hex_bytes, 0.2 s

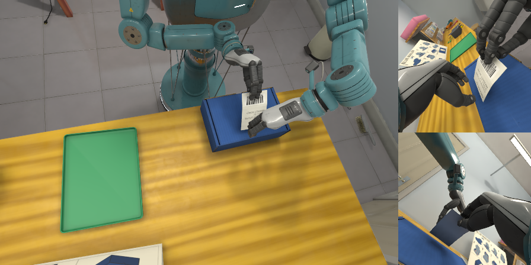R 211 467 277, 24 42 -87, 11 -91 -41, 0, tips 15 42 124, 21 52 125, 4 52 125. L 238 501 193, -2 100 -1, 93 2 37, 37, tips 15 -21 124, 21 -73 125, 4 -73 125. Base. Camera 1449, 12 94 32, 99 -12 0

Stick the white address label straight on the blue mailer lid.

7FC80E82B800800800FFF8008008008008008008008008007EA8067DA7F180784E9D7800800800800800800800800800800800800
